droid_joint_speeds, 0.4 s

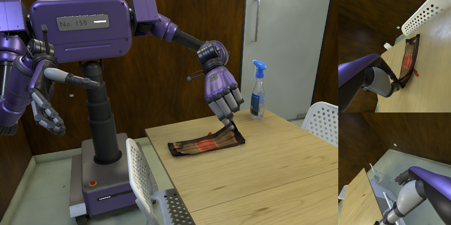R joints 35 15 -35 132 4 -95 125, 757 -70 977, 55 74 -39, 64 -68 -37, 168, tips 26 -19 216, 37 182 218, 7 183 219, -22 184 213, -49 181 180. L joints 35 57 -30 114 35 -59 -1, 830 501 808, 39 33 -86, -80 58 -14, 0, tips 27 -69 216, 29 -96 218, 12 -78 109, -17 -75 98, -39 -73 89. Torso joints 367. Camera 1632 -2 1272, -88 26 -40, 31 95 -6

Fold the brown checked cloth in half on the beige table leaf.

[0.00, 0.00, 0.00, 0.00, 0.00, 0.00, 0.00, 0.00, 0.000, 0.000, 0.000, 0.000, 0.000, 0.000, 0.000, 0.000, 0.000, 0.000, 0.000, 0.000, 0.000, 0.000, 0.000, 0.01, 0.01, -0.07, -0.06, 0.05, 0.01, -0.12, 1.00, 0.000, 0.000, 0.000, 0.000, 0.000, 0.000, 0.000, 0.000, 0.000, 0.000, 0.000, 0.000, 0.000, 0.000, 0.000, 0.000]
